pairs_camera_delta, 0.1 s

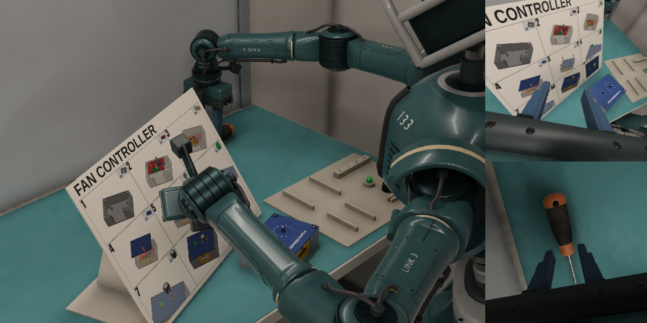R -79 -79 1926, 2 88 48, 81 27 -52, 36. L -82 69 1297, -17 12 98, 97 -13 19, 50. Base. Camera 1783, -2 -87 -49

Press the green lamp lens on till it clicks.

R: position x=+8 y=-23 z=-21 rotation rx=-0.1 ry=+0.1 rz=+0.0 | L: position x=+0 y=+0 z=+0 | base forward=+0 left=+0 turn_left=+0.0
